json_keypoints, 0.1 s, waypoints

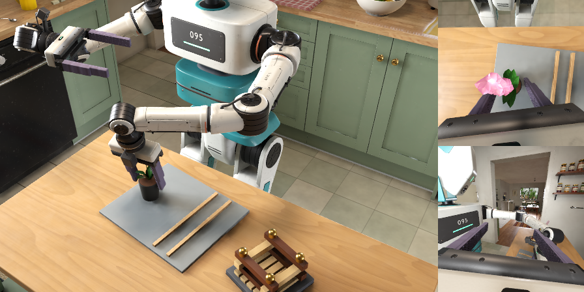R 412 -54 383, -37 93 -7, 93 35 -13, 128. L 474 82 70, -25 -6 -97, -21 98 0, 73. Base. Camera 1130 837 952, -62 -48 -61, -61 80 -1
{"right": {"points": [456.0, -165.2, 391.0, 343.6, -80.2, 392.4, 480.5, -27.6, 372.7]}, "left": {"points": [504.3, 88.6, 185.8, 463.8, 127.1, 69.9, 483.8, 36.3, 70.0]}, "base": [0.0, 0.0, 0.000]}

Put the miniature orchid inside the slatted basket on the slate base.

{"right": {"points": [455.9, -165.2, 390.9, 343.6, -80.1, 392.4, 480.5, -27.5, 372.7]}, "left": {"points": [505.2, 88.8, 186.4, 465.1, 125.8, 70.4, 484.4, 37.9, 70.6]}}
